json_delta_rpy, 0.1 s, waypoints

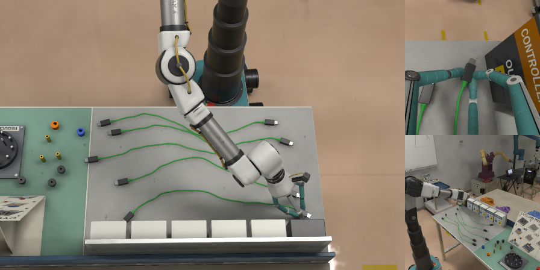R 706 134 30, 37 44 -82, 78 -63 1, 7, tips 0 -22 198, 4 2 200, -2 3 199. Base. Camera 1171 -298 1753, -40 8 -91, 11 99 4

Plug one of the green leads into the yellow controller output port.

{"arm": {"position": {"x": -21.8, "y": -0.5, "z": 23.3}, "rotation": {"roll": -0.1, "pitch": 0.7, "yaw": -15.4}, "grip": 0.25, "thumb": {"thumb_x": 0.0, "thumb_y": 29.0, "thumb_z": -11.0}, "index": {"index_x": -41.5, "index_y": -23.0, "index_z": -27.0}, "middle": {"middle_x": 37.0, "middle_y": -23.0, "middle_z": -25.0}}, "base": {"forward": 0.0, "left": 0.6, "turn_left": 0.0}}
